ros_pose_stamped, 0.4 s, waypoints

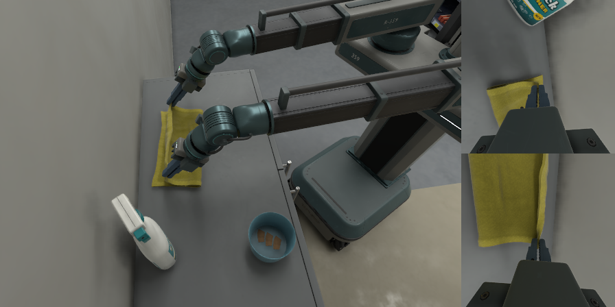R 759 -407 60, 51 -31 -80, 68 -42 60, 4. L 885 -180 60, 51 -32 -80, 69 -42 60, 3. Camera 941 200 681, -31 -46 -84, -83 56 0
right_pose: {position: {x: 0.7586, y: -0.4071, z: 0.0603}, orientation: {x: 0.828, y: 0.463, z: 0.157, w: 0.276}}
right_gripper: {position: 0.0037}
left_pose: {position: {x: 0.8848, y: -0.1798, z: 0.0596}, orientation: {x: 0.828, y: 0.464, z: 0.151, w: 0.277}}
left_gripper: {position: 0.0030}

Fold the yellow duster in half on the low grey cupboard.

right_pose: {position: {x: 0.7586, y: -0.4070, z: 0.0403}, orientation: {x: 0.828, y: 0.462, z: 0.156, w: 0.277}}
right_gripper: {position: 0.0009}
left_pose: {position: {x: 0.8848, y: -0.1798, z: 0.0396}, orientation: {x: 0.827, y: 0.465, z: 0.153, w: 0.277}}
left_gripper: {position: 0.0043}
